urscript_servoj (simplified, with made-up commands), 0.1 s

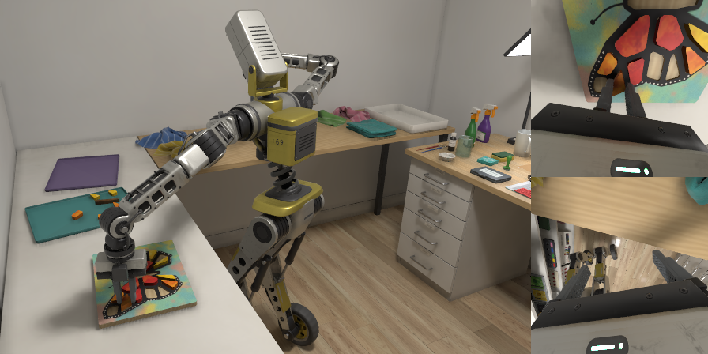R joints -8 110 27 121 -64 95 -142, 320 -338 257, 0 0 -100, 0 -100 0, 110. L joints 73 126 -115 58 122 -64 -122, -71 735 41, 0 0 -100, -69 -72 0, 22. Torso joints 393. Base. Camera -872 1253 750, 54 -74 -39, -80 -60 1
right: servoj([-0.1377, 1.9212, 0.4643, 2.1039, -1.1113, 1.6510, -2.4817])
right: rq_move(0)
left: servoj([1.2800, 2.2053, -2.0133, 1.0067, 2.1239, -1.1248, -2.1337])
left: rq_move(204)
set_torso([0.393])
set_base([0.000, 0.000, 0.0000])

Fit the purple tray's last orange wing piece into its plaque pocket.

left: servoj([1.2901, 2.2020, -2.0244, 1.0030, 2.1224, -1.1195, -2.1347])
left: rq_move(216)
set_base([0.000, 0.000, -0.0001])
